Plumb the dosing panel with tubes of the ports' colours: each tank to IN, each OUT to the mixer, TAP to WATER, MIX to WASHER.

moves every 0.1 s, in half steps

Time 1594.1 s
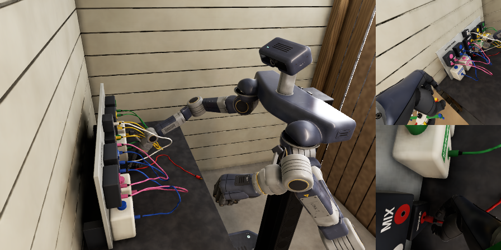C530 R422741537451553430484573566010t515529624i516565626m506544570r490540564l478540557e517664583 L529643389483596522595522479012t515472624i516434625m506456575r490460566l479461559e610660369

Rm500500502l500500502
Rm500500502r500500502
Rm500500502r500500501
Rm500500502
R503500500
hold
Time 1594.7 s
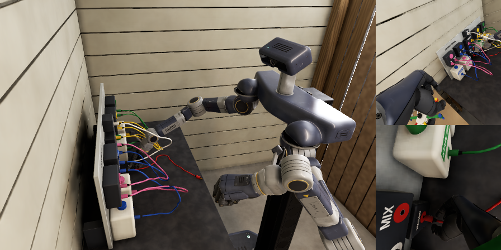C530 R422741537451552430483573566010t515529624i516565626m506543574r490540566l478540559e518665584 L529643389483596522595522479012t515472624i516434625m506456575r490460566l479461559e610660369

R503502500499502498500
hold
R502500499
hold
hold
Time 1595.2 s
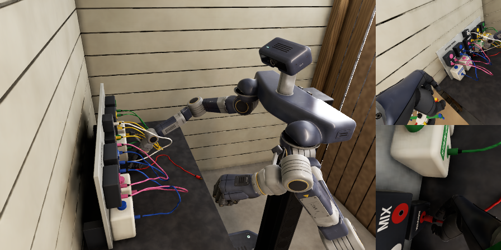C530 R422742537451552430484573566010t515529624i516565626m506543574r490540566l478540559e518665583 L529643389483596522595522479012t515472624i516434625m506456575r490460566l479461559e610660369

R503498500
hold
R503498500500500503500
R503496500
hold
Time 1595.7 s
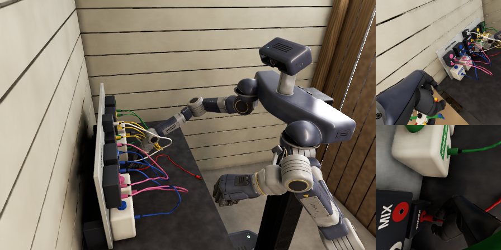C530 R423742536451552430483573566010t515529624i516565626m506543574r490540566l478540559e518665584 L529643389483596522595522479012t515472624i516434625m506456575r490460566l479461559e610660369

hold
hold
R500500500
R498500501500498500500
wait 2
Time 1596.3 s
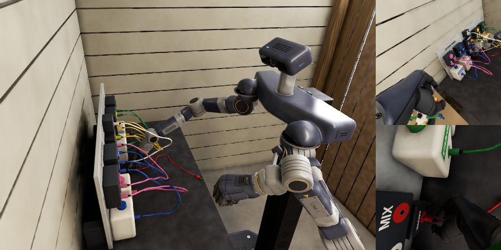C530 R422742537451552430483573566010t515529624i516565626m506543574r490540566l478540559e518665583 L529643388483596522595522480012t515472624i516434625m506456575r490460566l479461559e610660369

hold
Rt500503501i500494500
hold
Rt500504500i500493499
Rt501506500i501493500
